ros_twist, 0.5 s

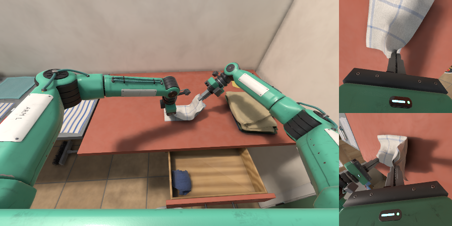R 701 -176 926, -18 69 -71, 17 -68 -71, 2. L 634 2 882, 17 3 -98, -97 -19 -17, 2. Base. Head 0 48. Camera 136 -1 1444, 66 0 -75, 0 -100 0

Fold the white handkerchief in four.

right_twist: {linear: {x: 0.000, y: 0.000, z: 0.000}, angular: {x: 0.00, y: 0.00, z: 0.00}}
right_gripper: {position: 0.000}
left_twist: {linear: {x: 0.066, y: 0.013, z: 0.066}, angular: {x: 0.00, y: -0.04, z: -0.03}}
left_gripper: {position: 0.000}
cmd_vel: {linear: {x: 0.000, y: 0.000}, angular: {z: 0.000}}
head: {pan: 0.00, tilt: 0.00}
